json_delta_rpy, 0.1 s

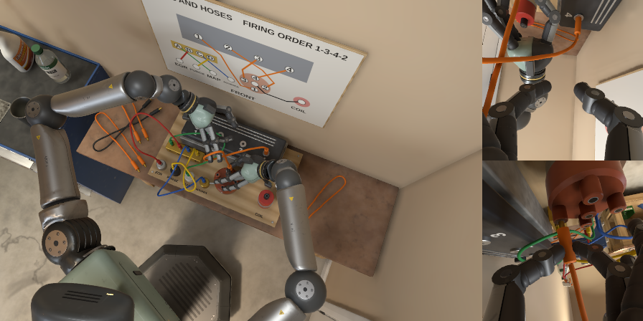R 550 155 161, -32 67 -68, -93 -34 10, 5, tips 0 -6 139, 23 78 145, 0 17 146, -23 78 145. L 597 204 324, 35 -68 -65, 89 46 -1, 25, tips 0 22 145, 23 -108 124, 0 -21 147, -23 -106 126. Base. Camera 349 -110 1309, 20 22 -96, 73 -68 0

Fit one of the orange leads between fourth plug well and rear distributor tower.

{"right": {"position": {"x": 0.8, "y": -0.6, "z": -5.6}, "grip": 0.00}}
